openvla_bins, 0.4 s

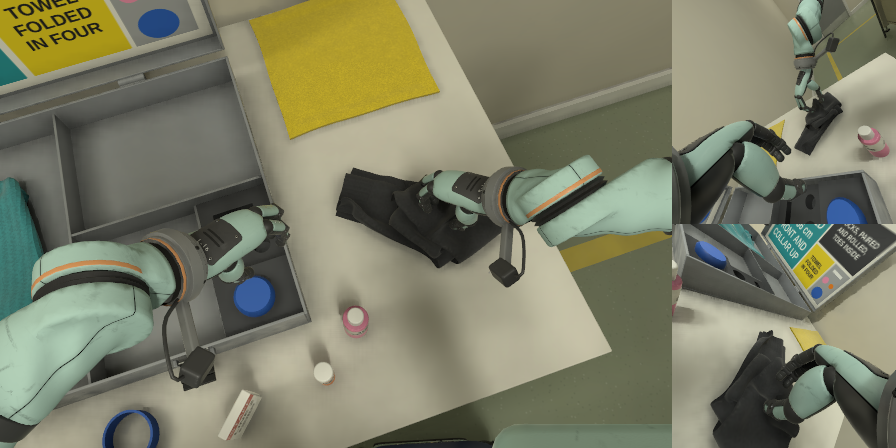R 141 -13 655, 1 34 94, -75 -63 23, 27, tips 12 20 105, 18 60 105, 3 60 105. L -79 33 533, 14 26 96, -62 77 -12, 35, tips 12 -15 104, 18 -63 106, 3 -63 105. Base. Camera 666, -5 -37 -93

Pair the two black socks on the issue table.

116 114 123 119 137 125 128 128 125 128 128 131 128 128 132 128 128 128 128 128 128 128 111 128 128 128 128 128 128 128 128 128 128 128 128
